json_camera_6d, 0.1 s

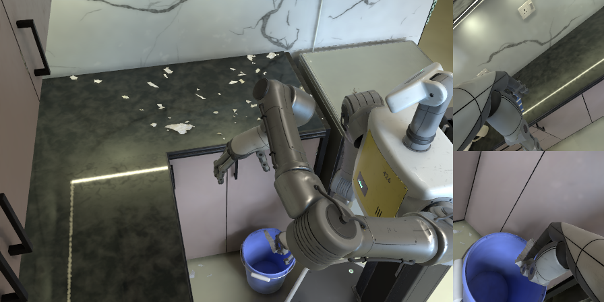R 232 439 1993, -14 59 80, -44 -76 48, 0, tips 17 43 133, 18 59 135, 7 47 74, -11 45 66. L 42 46 1151, -1 70 72, 98 -15 15, 104, tips 9 10 133, 25 -112 135, 6 -113 135, -11 -113 131. Camera 2070, 1 -70 -72
{"right": {"position": [0.232, 0.439, 1.993], "rotation": [-0.886, 0.282, -0.368, -0.441, -0.758, 0.481], "gripper": 0.000, "thumb": [0.017, 0.043, 0.133], "index": [0.018, 0.059, 0.135], "middle": [0.007, 0.047, 0.074], "ring": [-0.011, 0.045, 0.066]}, "left": {"position": [0.042, 0.046, 1.151], "rotation": [-0.209, -0.700, 0.683, 0.978, -0.146, 0.149], "gripper": 0.104, "thumb": [0.009, 0.010, 0.133], "index": [0.025, -0.112, 0.135], "middle": [0.006, -0.113, 0.135], "ring": [-0.011, -0.113, 0.131]}}

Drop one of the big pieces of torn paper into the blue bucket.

{"right": {"position": [0.232, 0.439, 1.994], "rotation": [-0.886, 0.281, -0.368, -0.440, -0.757, 0.482], "gripper": 0.025, "thumb": [0.013, 0.021, 0.134], "index": [0.016, 0.081, 0.135], "middle": [0.007, 0.047, 0.079], "ring": [-0.010, 0.043, 0.070]}, "left": {"position": [0.041, 0.046, 1.151], "rotation": [-0.209, -0.700, 0.683, 0.978, -0.145, 0.150], "gripper": 0.104, "thumb": [0.009, 0.010, 0.133], "index": [0.025, -0.112, 0.135], "middle": [0.006, -0.113, 0.135], "ring": [-0.011, -0.113, 0.131]}}
